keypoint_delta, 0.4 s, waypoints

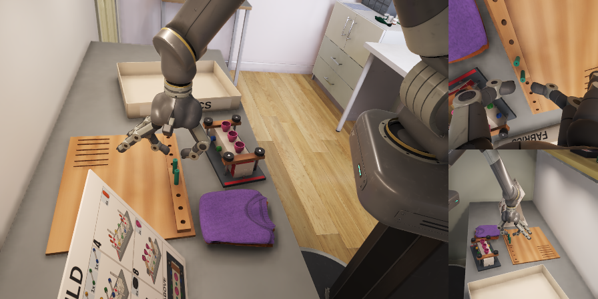R -55 504 587, 0 100 0, -99 0 14, 27, tips 0 -26 158, 30 124 157, 0 24 160, -30 123 158. Camera 588, 9 62 78, 99 -14 0

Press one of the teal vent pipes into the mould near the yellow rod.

R500519500488500502510500499t500505500i500500500m500494500r500501499
